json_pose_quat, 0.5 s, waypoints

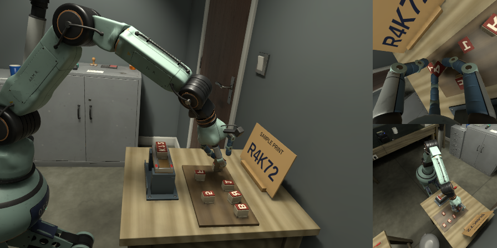R 619 -73 85, 48 20 -85, -79 -33 -53, 33, tips 0 -24 146, 22 12 147, -22 12 147. Base. Camera 385 -788 458, 14 93 -35, 99 -10 12
{"arm": {"position": [0.619, -0.073, 0.085], "rotation": [0.228, -0.800, 0.534, -0.150], "gripper": 0.033, "thumb": [0.000, -0.024, 0.146], "index": [0.022, 0.012, 0.147], "middle": [-0.022, 0.012, 0.147]}, "base": [0.000, 0.000, 0.000]}

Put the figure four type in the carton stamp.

{"arm": {"position": [0.596, -0.077, 0.116], "rotation": [0.244, -0.858, 0.434, -0.122], "gripper": 0.019, "thumb": [0.000, -0.024, 0.147], "index": [0.014, 0.010, 0.144], "middle": [-0.014, 0.011, 0.144]}}
